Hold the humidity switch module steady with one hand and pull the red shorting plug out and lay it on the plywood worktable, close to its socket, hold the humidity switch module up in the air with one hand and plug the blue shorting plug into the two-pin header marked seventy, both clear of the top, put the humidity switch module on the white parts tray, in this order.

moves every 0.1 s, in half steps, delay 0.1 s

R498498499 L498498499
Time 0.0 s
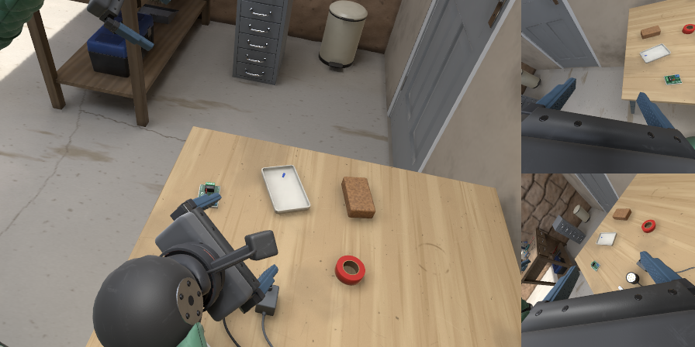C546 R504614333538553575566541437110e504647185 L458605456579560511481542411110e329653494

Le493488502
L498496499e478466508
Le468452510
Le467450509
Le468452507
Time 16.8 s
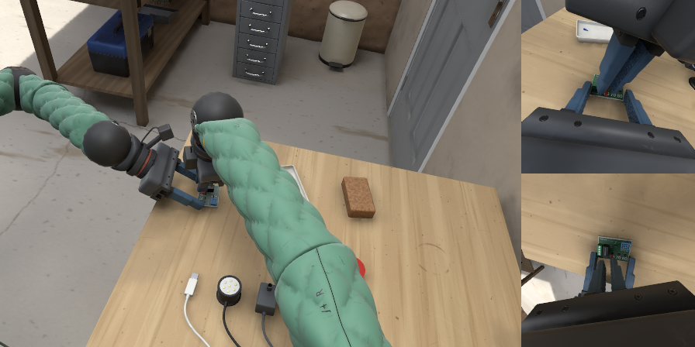C546 R484664399486598516522519404010e527595269 L486669398584554496496500400059e355674484

R495498496479526506500
R494498495482524506500
R495498496483522504500
R495504496487516503500
R494510498493510502500
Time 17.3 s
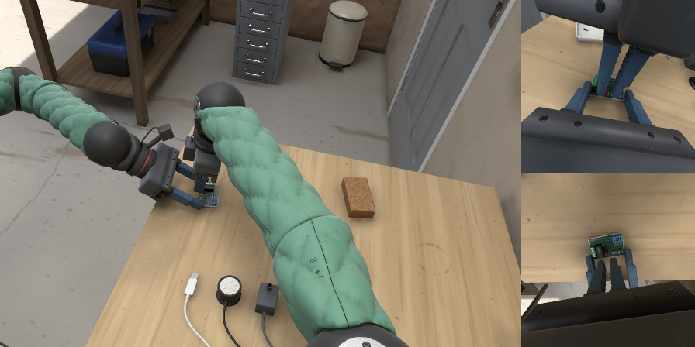C546 R483665398483599502499502400010e526592276 L486669398584554496496500400059e355674484

R497508497
hold
hold
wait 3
R501496496
hold
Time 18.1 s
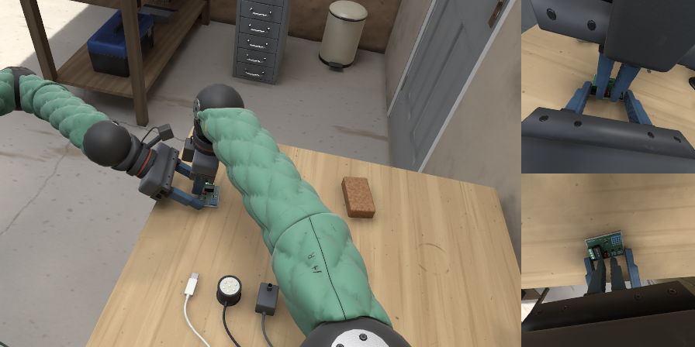C546 R482666398483598501496500400010e526593278 L486669398584554496496500400059e355674484

hold
hold
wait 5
R498504499
R498508499
R498508499
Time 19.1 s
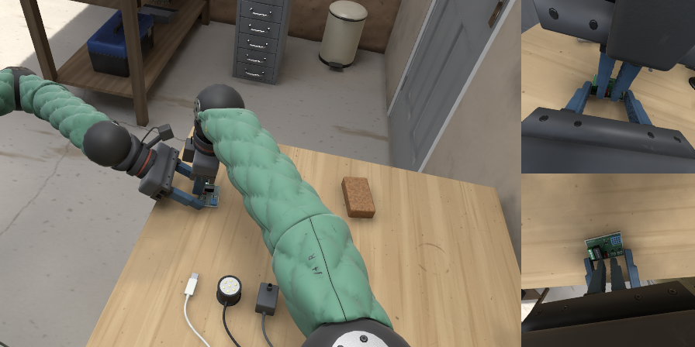C546 R483667398483598501496500400010e526593278 L486669398584554496496500400059e355674484

R498506499
R500506497
R500506497
hold
hold
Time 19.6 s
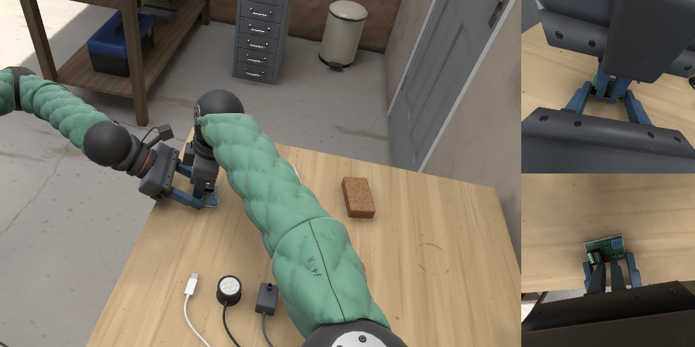C546 R483669398483598501496500400010e526594278 L486669398584554496496500400059e355674484

R497500497500500500497
hold
hold
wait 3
R498500499500500500495
hold
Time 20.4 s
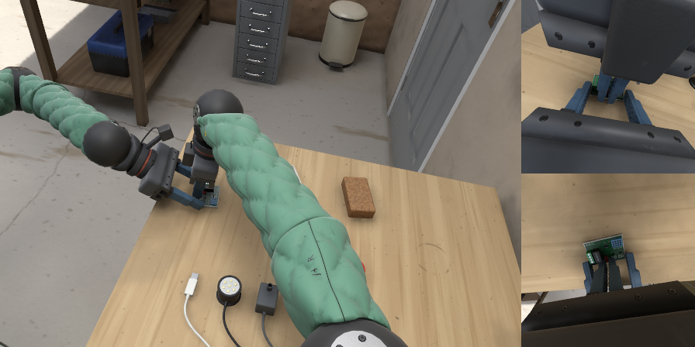C546 R482669398483599501496500400005e526594278 L486669398584554496496500400059e355674484

hold
hold
hold
hold
R498492496
R498484496
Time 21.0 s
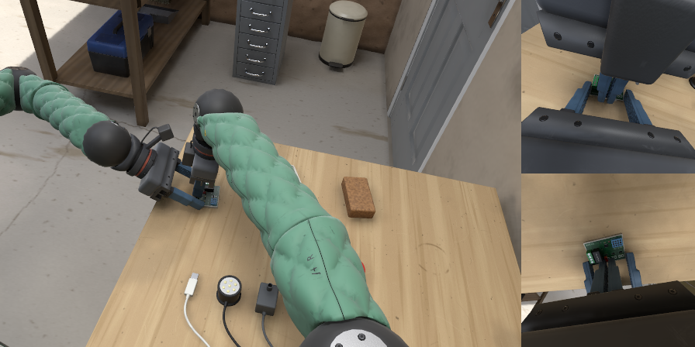C546 R482669398483599501496500400004e526594278 L486669398584554496496500400059e355674484

R498476499
R497474497
R497482497e499496504
Re498496509
hold
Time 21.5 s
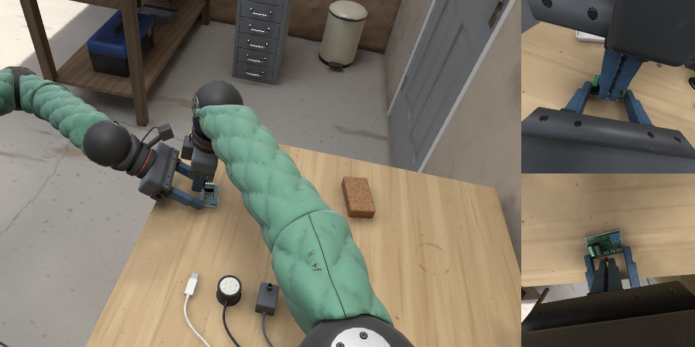C546 R482665398483599501496500400004e526591278 L486669398584554496496500400059e355674484

hold
R507496495500494500500
R515496494500486500500
R521496494500478500500
R524496494501472498500
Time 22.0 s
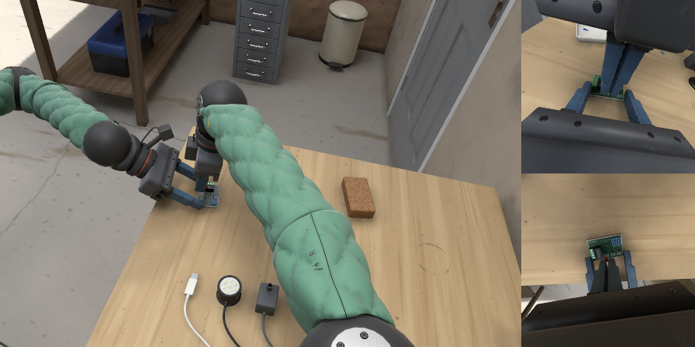C546 R484665398483599499503500400004e526591277 L486669398584554496496500400059e355674484

R526496493501470498500
R529494493501468498500
R532494493500466500500
R532496493498466499500
R529498493498468499500
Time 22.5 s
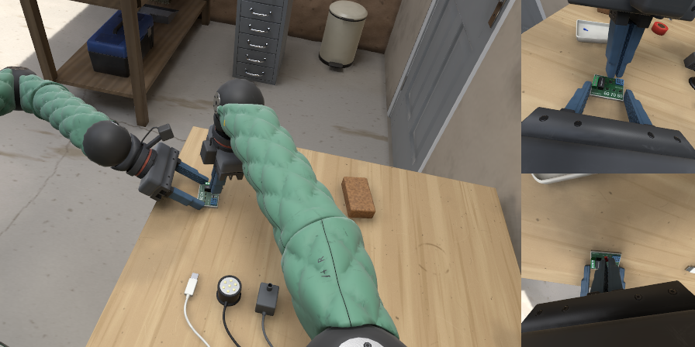C546 R493664396484599495533500406004e526593276 L486669398584554496496500400059e355674484

R529500493500466500500
R526504493500466500500
R521508494500470500500
R512514495500474500500
R507518495500478500500
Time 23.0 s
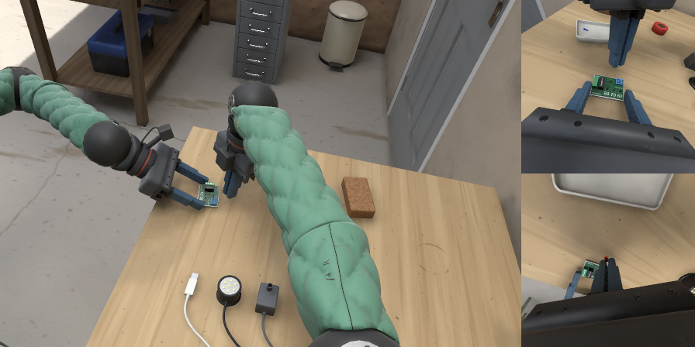C546 R500666395487599489560500420004e527596277 L486669398584554496496500400059e355674484

R503520497500486500500
R501522498500494500500
R500512497500498500500
R500502497
hold
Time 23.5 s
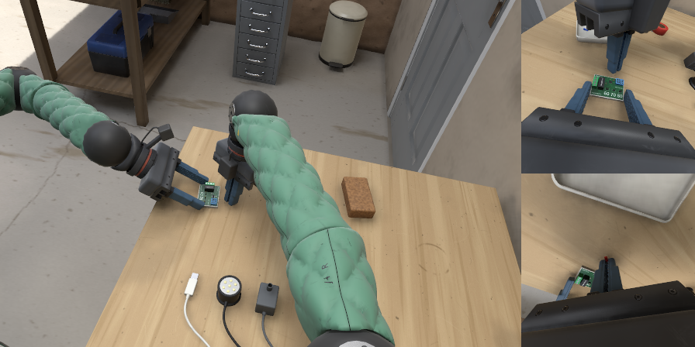C546 R500671395487598488568500426004e527599278 L486669398584554496496500400059e355674484

hold
R498498499502500501516
hold
R500498497500500500500
hold
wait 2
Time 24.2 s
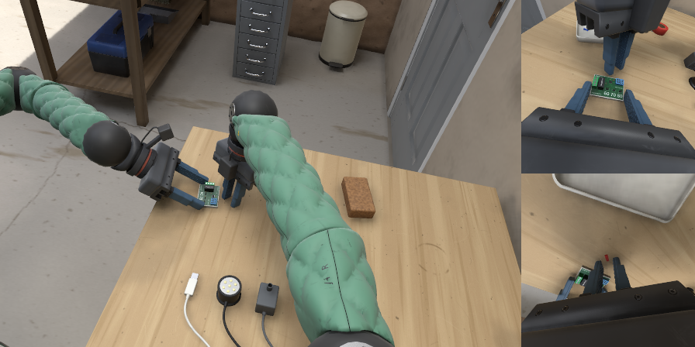C546 R500671395487598488568500426019e527599278 L486669398584554496496500400059e355674484

R500478497
R503458500501498498500
R515454507504490498500
R527462515506480499500
R535474521507472498500e496496520
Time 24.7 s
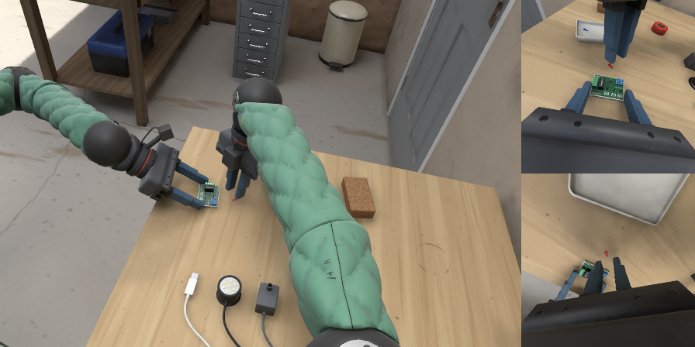C546 R503664396488599489571501430020e527597277 L486669397584554496496500400059e355674484

R541482526508468496500
R545488527508468496500
R545492527508468496500
R544496526508468496500
R542500525508468496500
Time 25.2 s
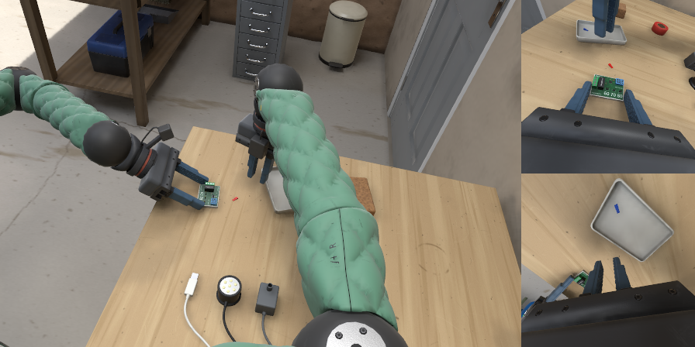C546 R515660404493600493589503455020e526596281 L486669398584554496496500400059e355674484

R544504526507468495500
R542506525508468494500
R536506522507472495500
R532504518505476497500
R524502515504482495500
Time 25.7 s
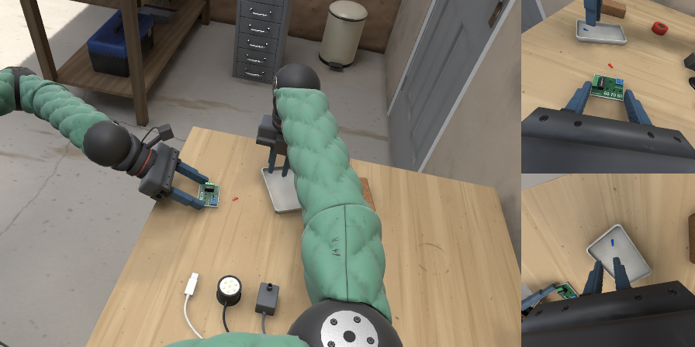C546 R526662412498600498598502482020e525599285 L486669398584554496496500400059e355674484

R516502508504482495500
R510500503501466498500
R503498500500444500500
R498496499502420501500
R498496496502404501500e501516506
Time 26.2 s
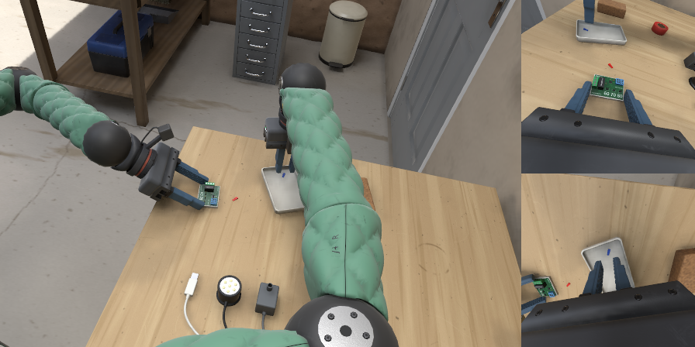C546 R529663414500600500598500520020e525601287 L486669398584554496496500400059e355674484

R498498496500396500500
R498496499501392498500
R498498499500394500500
R500496497500392500500e498510512
R500498497500394500500
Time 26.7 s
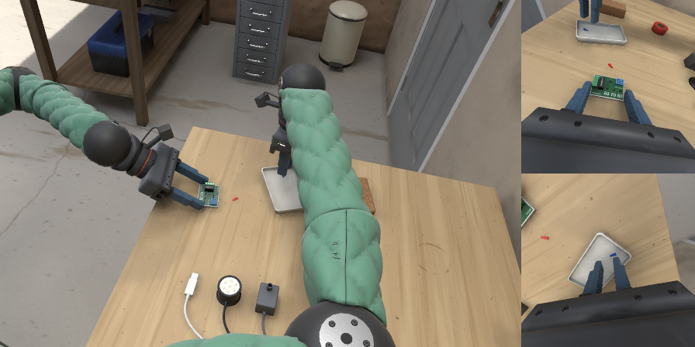C546 R529663414500600500536500593020e526604287 L486669398584554496496500400059e355674484

R500496497500396500500
R500496497500392500500
R500498497500394500500
R497498497500394500500
R498496499500396500500
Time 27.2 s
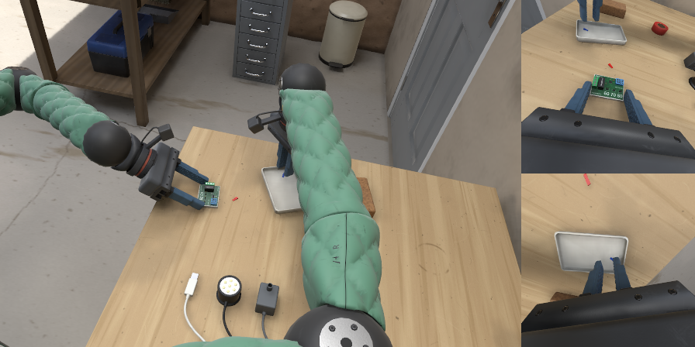C546 R529663414500600500440500580020e526605287 L486669398584554496496500400059e355674484

R500496497500412500500
R500498497500432500500e498508512
R500498497500462500500
R500496497500488500500
hold
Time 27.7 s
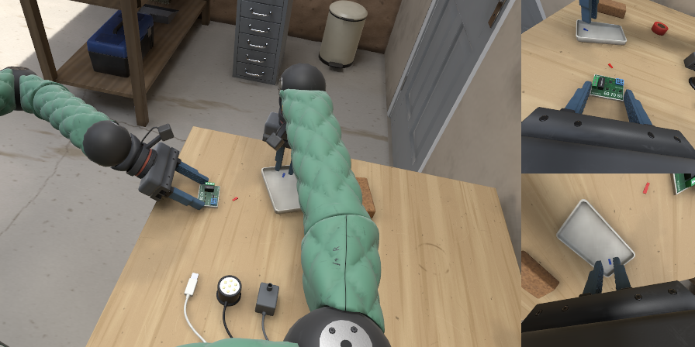C546 R529663414500600500405500530020e526606287 L486669398584554496496500400059e355674484

hold
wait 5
R497512497500502500490
R497528497
R498530499
R498522499
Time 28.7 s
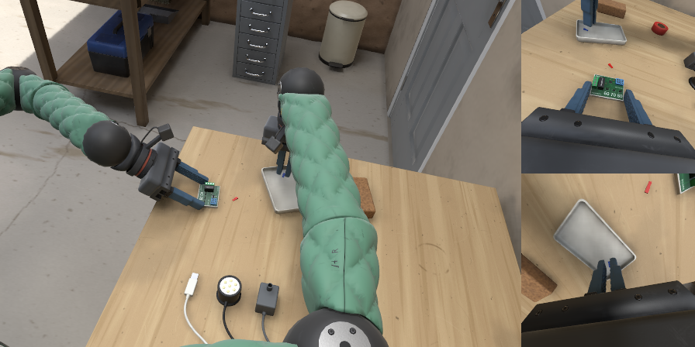C546 R529666414500600500405500531009e526608287 L486669398584554496496500400059e355674484

R500514497
R500508497
hold
hold
R500500497500500500503
R500500497500500500503
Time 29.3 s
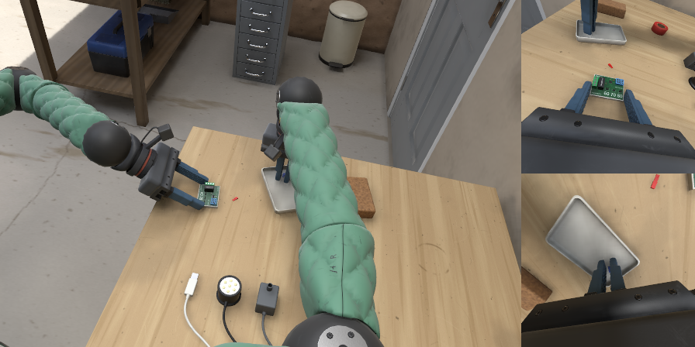C546 R529670414500600500405500531009e526610287 L486669398584554496496500400059e355674484

R500500497500500500503
R498500499500500500496
hold
hold
hold
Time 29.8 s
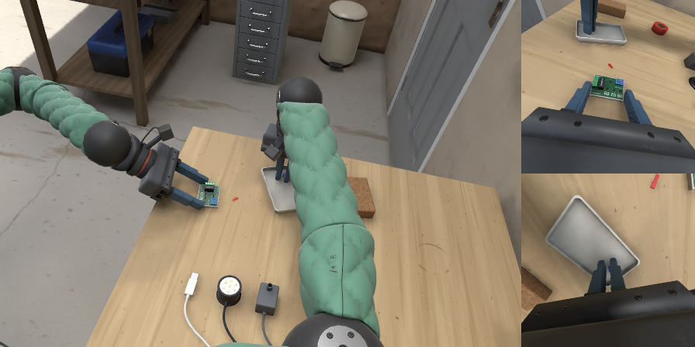C546 R529670414500600500405500531006e526610287 L486669398584554496496500400059e355674484

hold
R498500496500500500495
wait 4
R500500497
hold
hold
R500488497
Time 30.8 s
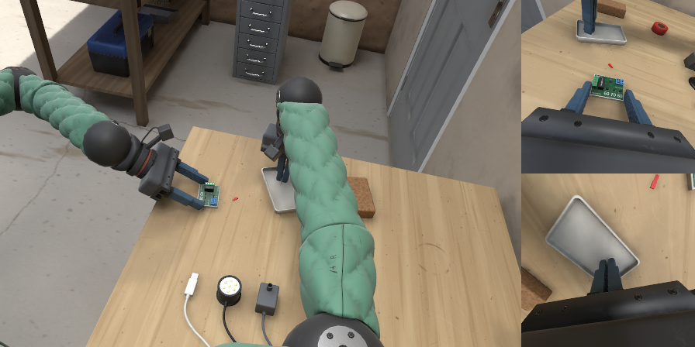C546 R529670414500600500405500531004e526610287 L486669398584554496496500400059e355674484

R500476497
R498462499
R497460497
R498472496
R500490497
